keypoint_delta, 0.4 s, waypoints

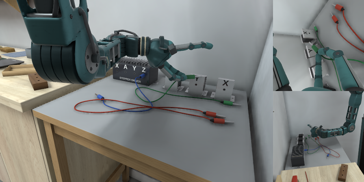R 163 174 559, 77 64 6, -64 76 14, 74, tips 0 -116 131, 6 4 149, -11 6 151. Base. Camera 271, 1 39 92, 100 -1 0

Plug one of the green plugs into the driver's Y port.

R428499504470513595492491539t500500499i493496496m508495495 B500500500
